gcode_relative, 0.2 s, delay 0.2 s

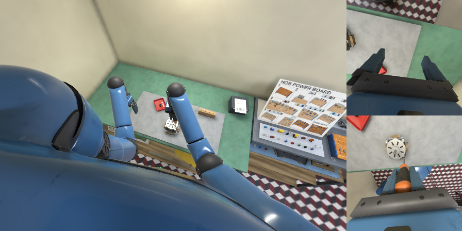R 437 179 224, 0 -1 -100, 20 -98 1, 31. L 400 479 166, 0 0 -100, -10 99 0, 94. Base. Head 25 60. Camera 89 28 912, 45 21 -87, 43 -90 0

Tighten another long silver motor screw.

T1 G91 G1 X-0.4 Y-0.4 Z0.2 A-0.2 B0.2 C-25.2 S24.5
